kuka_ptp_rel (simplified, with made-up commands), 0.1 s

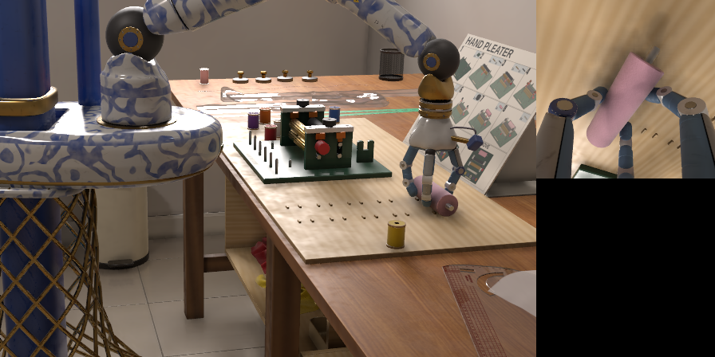R joints 2 61 -28 68 29 57 134, 624 -165 835, 0 0 -100, -97 -23 0, 54, tips 0 -34 150, 30 18 147, -30 18 147. Torso joints 536. Base. Camera 296 -1752 1338, 2 96 -29, 100 -1 2

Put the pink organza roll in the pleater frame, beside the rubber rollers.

PTP_REL {A1 -0.04, A2 -0.19, A3 -0.06, A4 0.05, A5 -0.05, A6 0.15, A7 0.02}
GRIP(38.8)
